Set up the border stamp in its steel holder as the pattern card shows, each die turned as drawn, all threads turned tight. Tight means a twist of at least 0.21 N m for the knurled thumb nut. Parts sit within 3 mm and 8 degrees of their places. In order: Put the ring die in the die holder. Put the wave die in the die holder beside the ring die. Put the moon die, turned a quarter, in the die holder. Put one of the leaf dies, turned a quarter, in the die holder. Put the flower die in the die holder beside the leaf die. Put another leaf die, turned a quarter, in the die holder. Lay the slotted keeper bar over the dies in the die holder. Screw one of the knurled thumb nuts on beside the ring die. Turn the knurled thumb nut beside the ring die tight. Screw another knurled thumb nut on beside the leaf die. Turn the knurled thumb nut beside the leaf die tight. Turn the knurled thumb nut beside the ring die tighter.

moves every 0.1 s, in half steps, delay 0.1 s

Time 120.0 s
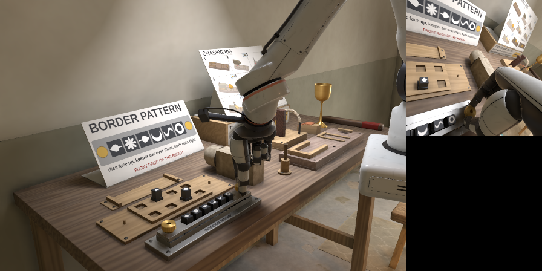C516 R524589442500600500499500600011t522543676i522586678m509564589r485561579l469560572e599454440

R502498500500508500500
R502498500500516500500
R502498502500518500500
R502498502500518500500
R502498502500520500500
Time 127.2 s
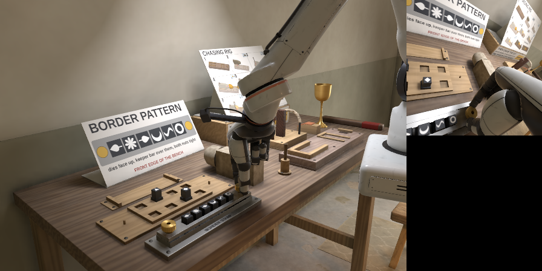C516 R524589442499600500494500600011t516542676i523585678m509564589r486561579l469560572e600454440

hold
hold
Rt518538486i505465485
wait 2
Rt518538485i506466485
hold
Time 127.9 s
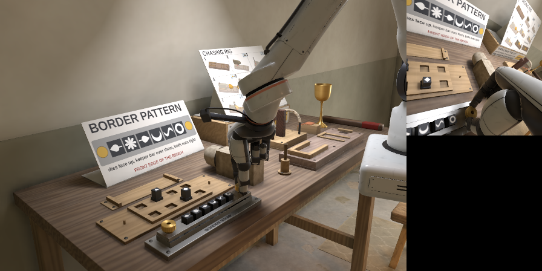C516 R524589442499600500494500600011t518542676i522585678m509564589r486561579l469560572e600454440

hold
Rt508520495i499480493
R496496502t498499500i497498499
Rt498498500i497501500
R498494500i499501500
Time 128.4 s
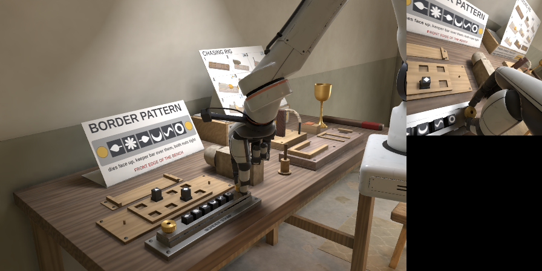C516 R524589442499600500495500600013t518541676i525586679m509564589r486561579l469560572e600454440

R500490500t501499500i499502500
R502484502t500498500i499502499
R504472502t501493500i498510499m500497504r500498505l501498504
R502458502t502489500i498515499m500499505l500498504
R502446500t502487500i498516500m500499511r500498510l501497508
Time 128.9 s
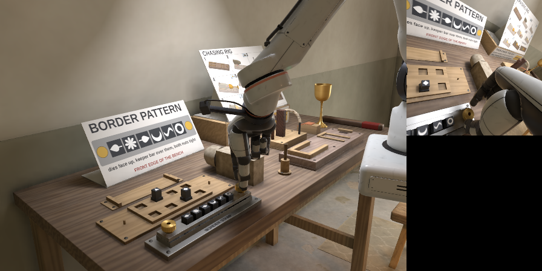C516 R524584442499600500495500600021t519536676i523594678m509562591r486560582l469558574e602453441

R502436500t502492500m500499510r500498507l501499504
R502432502m500500509r500500505
R502432502m500500505r500500503l500500502
R502448502r500500503
R502462500l500500502
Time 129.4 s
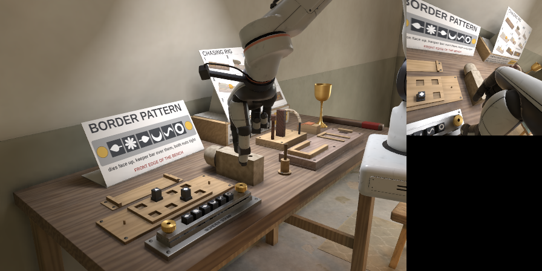C516 R524567442498600500495500600038t521525676i521607678m509562604r486558591l469557581e611448445

R502480500m500500501r500499502l501500502
Rl501500502
hold
Rl501499502
hold
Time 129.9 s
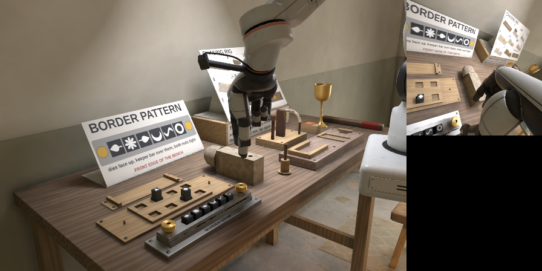C516 R524563442499600500495500600038t521525676i521607678m509562605r486557594l470556583e613447446

hold
hold
hold
hold
hold
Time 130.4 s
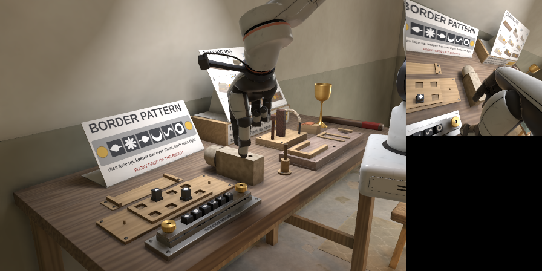C516 R524564442499600500495500600038t521525676i521607678m509562605r486557594l470555585e613447445

hold
hold
hold
hold
hold
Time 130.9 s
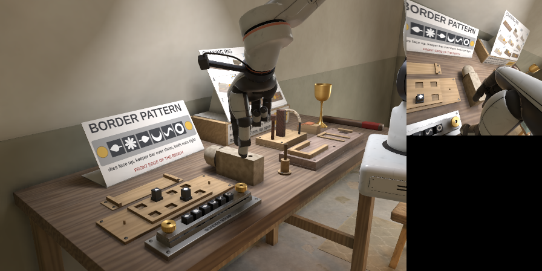C516 R524564442499600500495500600038t521525676i521607678m509562605r486557594l470555585e613447445

done
